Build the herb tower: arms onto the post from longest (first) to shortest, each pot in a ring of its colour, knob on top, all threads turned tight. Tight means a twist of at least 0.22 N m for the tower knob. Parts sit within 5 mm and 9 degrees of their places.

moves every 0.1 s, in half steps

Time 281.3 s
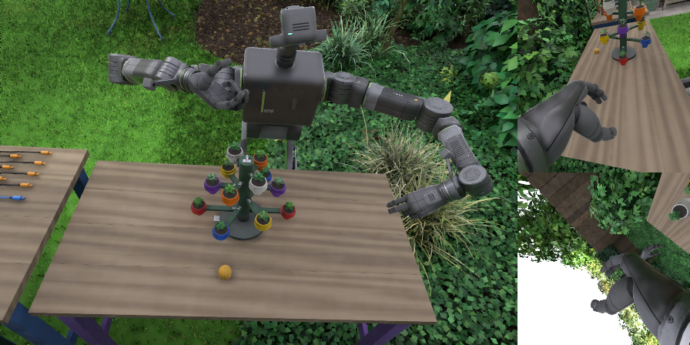C548 R490600411557423469557563448060t515509624i524585626m507584626r490540566l479539559e399650491 L628705409482591537590500543060t515491624i524416625m506416625r490460566l479461559e660664476

R412448451586490370500
R407458451577490375500
R406470454572490377500
R407488456570492378500
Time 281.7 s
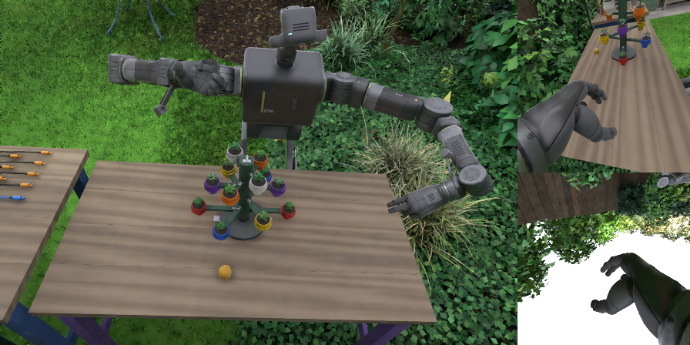C548 R471593399494431428596515477060t515509624i524585626m507584626r490540566l479539559e400650491 L628705409482591537590500543060t515491624i524416625m506416625r490460566l479461559e660664476

R415506463567492382500
R427526468565494386500
R439542473564496388500
R452554482563498395500
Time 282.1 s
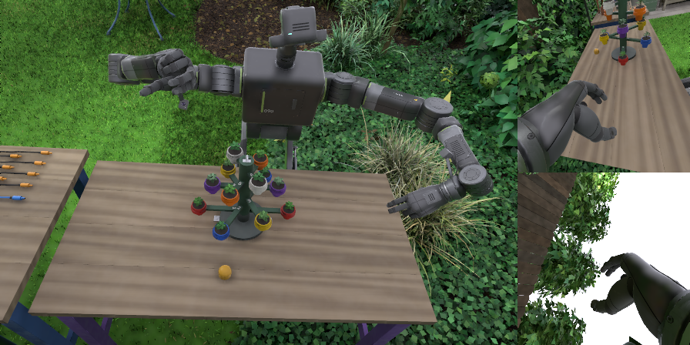C548 R455599391464487407584453474060t515509624i524585626m507584626r490540566l479539559e400649490 L628705409482591537590500543060t515491624i524416625m506416625r490460566l479461559e660664476

R464562491560498399500
R478566500558500407500
R488566508555504415500
R499564516555504422500
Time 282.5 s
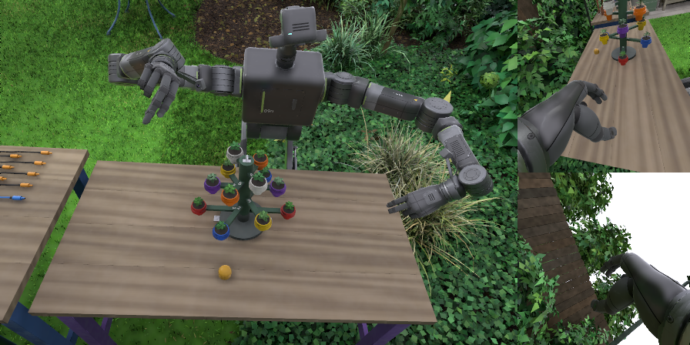C548 R450614390475544414545426449060t515509624i524585626m507584626r490540566l479539559e400649489 L628705409482591537590500543060t515491624i524416625m506416625r490460566l479461559e660664476

R505558522552506430500
R509556527548506437500
R512548532544508446500
R514542531540506455500
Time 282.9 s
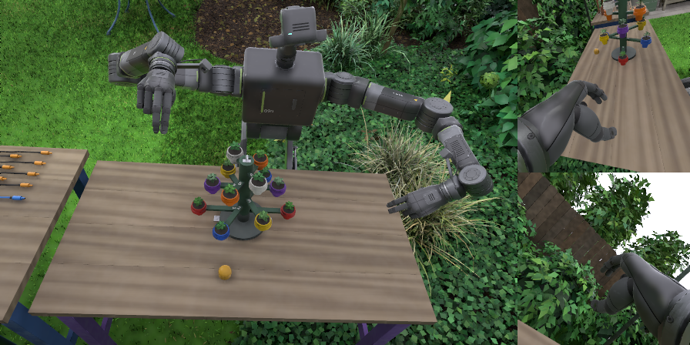C548 R453627395498575434512435425060t515509624i524585626m507584626r490540566l479539559e401649489 L628705409482591537590500543060t515491624i524416625m506416625r490460566l479461559e660664476

R514534531536506461500
R513528529533506467500
R511522526527504475500
R509516522519504481500
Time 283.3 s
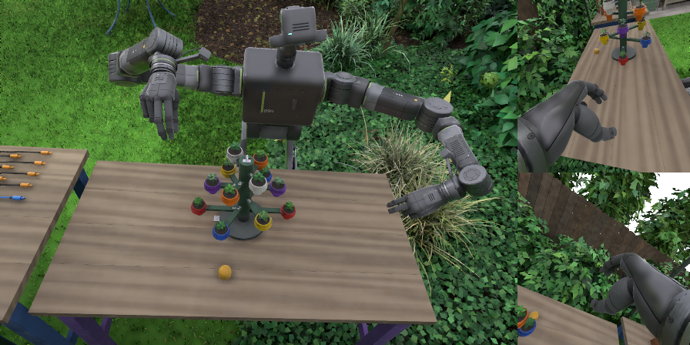C548 R456633401513586451497451413060t515509624i524585626m507584626r490540566l479539559e401648488 L628705409482591537590500543060t515491624i524416625m506416625r490460566l479461559e660664476

R506510517514502488500
R504506512508502494500
hold
hold
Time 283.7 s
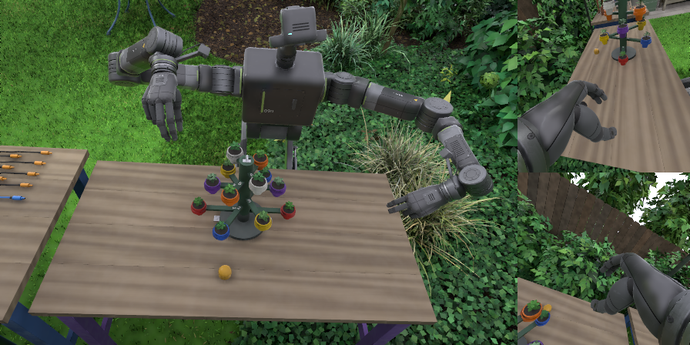C548 R457635403519589458492459409060t515509624i524585626m507584626r490540566l479539559e401648488 L628705409482591537590500543060t515491624i524416625m506416625r490460566l479461559e660664476

hold
R506516495503494501500t500501500m499499500
R512538485503486501500t500505500i500498500m499497499r500500499l500500499
R520564474506478504500t500501500i500499500m500499500r499500500l500499500
R526582467509472504500m500501500r500500501l500500501
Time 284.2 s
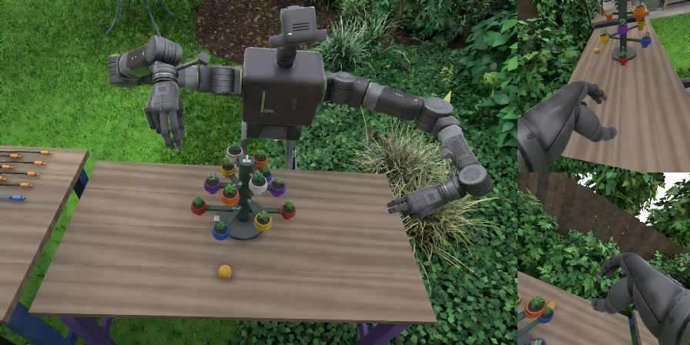C548 R460641401521590461499460408056t515512625i524583626m506582625r490540566l479539559e401650488 L628705409482591537590500543060t515491624i524416625m506416625r490460566l479461559e660664476

R530594462511466508500r500500501l500500501e502516486
R532598461511462508500
R530594462509460509500
R530594462509460509500
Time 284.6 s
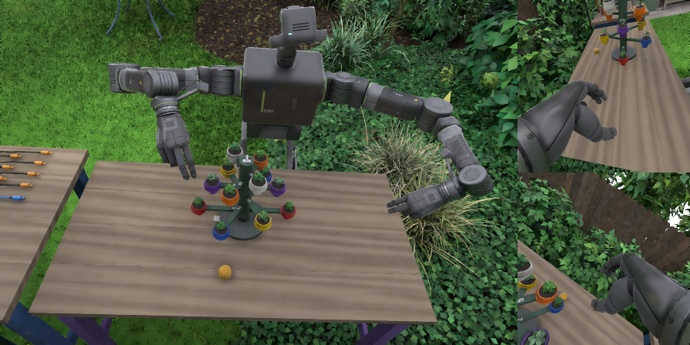C548 R466660394524593474523468408058t515511624i524584626m506584625r490540566l479539560e401654484 L628705409482591537590500543060t515491624i524416625m506416625r490460566l479461559e660664476

R530592462509462509500
R531590464510462511500
R532590466508462512500
R529588465506462512500e528514445
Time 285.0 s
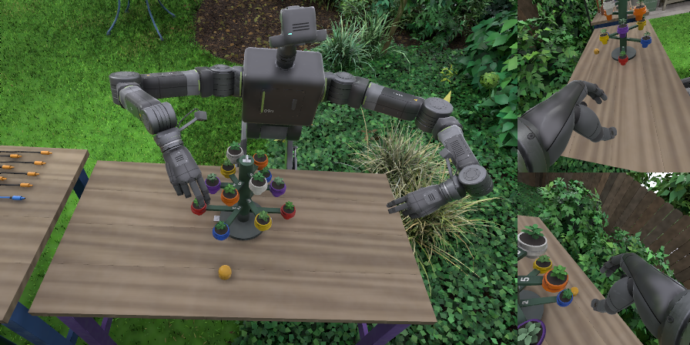C548 R472678387522596486548476416058t515511624i524584626m506584625r490540566l479539560e405657475 L628705409482591537590500543060t515491624i524416625m506416625r490460566l479461559e660664476

R529588465506462512500
R531588464505460513500
R532592466505460513500
R532592466503460514500
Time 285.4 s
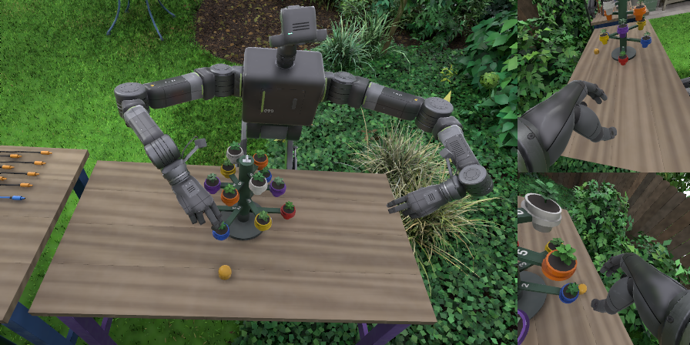C548 R478696380517598495570485430058t515511624i524584626m506584625r490540566l479539560e412662464 L628705409482591537590500543060t515491624i524416625m506416625r490460566l479461559e660664476

R532594466503462514500
R534598462501462515500e560534438
R534602462501462515500e570536435
R534602462498462514500e576540438
